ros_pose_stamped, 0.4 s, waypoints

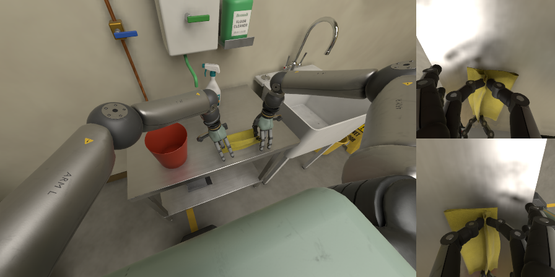R 496 -443 23, -5 8 -100, -100 2 5, 0, tips 0 -11 143, 23 78 145, 0 7 145, -23 78 145. L 513 -240 28, -6 -27 -96, 100 -3 -5, 0, tips 0 10 145, 23 -84 142, 0 -8 145, -23 -84 142. Camera 126 -29 630, 58 -21 -79, -34 -94 0
right_pose: {position: {x: 0.4963, y: -0.4426, z: 0.0227}, orientation: {x: -0.700, y: 0.713, z: 0.048, w: 0.011}}
right_gripper: {position: 0.0002}
right_thumb: {thumb_x: 0.0000, thumb_y: -0.0106, thumb_z: 0.1434}
right_index: {index_x: 0.0230, index_y: 0.0781, index_z: 0.1451}
right_middle: {middle_x: 0.0000, middle_y: 0.0073, middle_z: 0.1450}
right_ring: {ring_x: -0.0230, ring_y: 0.0779, ring_z: 0.1449}
left_pose: {position: {x: 0.5131, y: -0.2402, z: 0.0275}, orientation: {x: 0.707, y: 0.694, z: -0.114, w: 0.077}}
left_gripper: {position: 0.0002}
left_thumb: {thumb_x: 0.0000, thumb_y: 0.0102, thumb_z: 0.1445}
left_index: {index_x: 0.0230, index_y: -0.0839, index_z: 0.1419}
left_middle: {middle_x: 0.0000, middle_y: -0.0077, middle_z: 0.1454}
left_ring: {ring_x: -0.0230, ring_y: -0.0841, ring_z: 0.1420}

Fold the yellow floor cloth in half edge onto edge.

right_pose: {position: {x: 0.4986, y: -0.4429, z: 0.0184}, orientation: {x: -0.700, y: 0.712, z: 0.033, w: 0.029}}
right_gripper: {position: 0.0000}
right_thumb: {thumb_x: 0.0000, thumb_y: -0.0076, thumb_z: 0.1424}
right_index: {index_x: 0.0230, index_y: 0.0881, index_z: 0.1396}
right_middle: {middle_x: 0.0000, middle_y: 0.0023, middle_z: 0.1425}
right_ring: {ring_x: -0.0230, ring_y: 0.0889, ring_z: 0.1389}
left_pose: {position: {x: 0.5163, y: -0.2402, z: 0.0183}, orientation: {x: 0.706, y: 0.695, z: -0.100, w: 0.094}}
left_gripper: {position: 0.0000}
left_thumb: {thumb_x: 0.0000, thumb_y: 0.0092, thumb_z: 0.1440}
left_index: {index_x: 0.0230, index_y: -0.0921, index_z: 0.1368}
left_middle: {middle_x: 0.0000, middle_y: -0.0067, middle_z: 0.1449}
left_ring: {ring_x: -0.0230, ring_y: -0.0926, ring_z: 0.1365}
